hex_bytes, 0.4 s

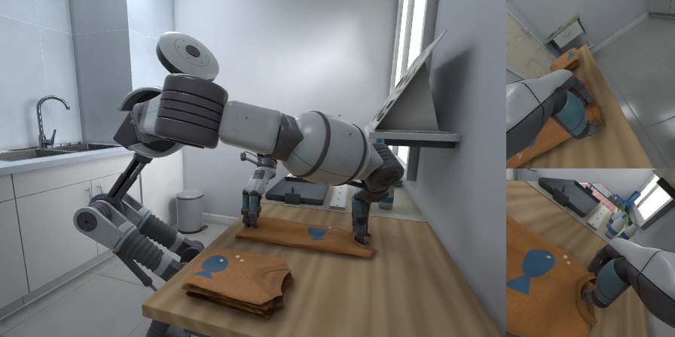R 313 336 777, 2 100 2, 29 -2 96, 45, tips 21 24 153, 29 92 154, 6 88 154. L 5 337 880, -1 100 -1, 29 1 96, 49, tips 21 -23 153, 29 -93 154, 6 -92 154. Base. Camera 358, 0 19 98, 100 -1 0

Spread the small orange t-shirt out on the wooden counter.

8058408058008008009FA8068697FE8017F880D8037F580080285180780080080093B8057CB80180C8288197FF80C80C800800800
